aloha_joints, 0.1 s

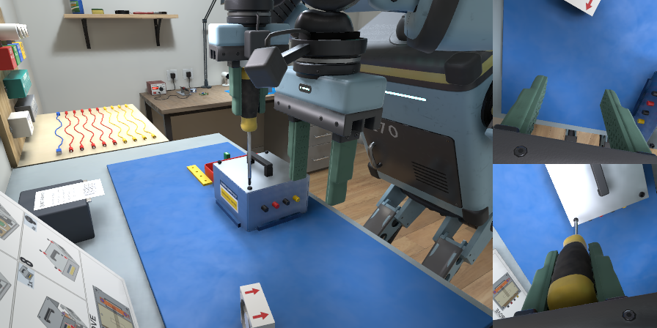R joints 155 -3 -109 57 -51 95 153, 543 29 246, 0 -2 -100, -99 14 0, 29. L joints 149 36 -103 83 -68 96 -133, 561 224 202, 0 -1 -100, 1 -100 1, 55. Torso joints 356. Base. Camera 779 472 365, -42 -81 -40, -88 47 -1
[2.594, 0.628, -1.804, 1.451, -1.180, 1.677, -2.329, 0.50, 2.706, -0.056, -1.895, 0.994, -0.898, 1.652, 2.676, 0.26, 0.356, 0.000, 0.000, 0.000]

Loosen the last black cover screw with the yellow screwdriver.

[2.593, 0.628, -1.805, 1.451, -1.181, 1.676, -2.330, 0.50, 2.691, -0.050, -1.891, 1.017, -0.916, 1.637, 2.568, 0.00, 0.357, 0.000, 0.000, 0.000]
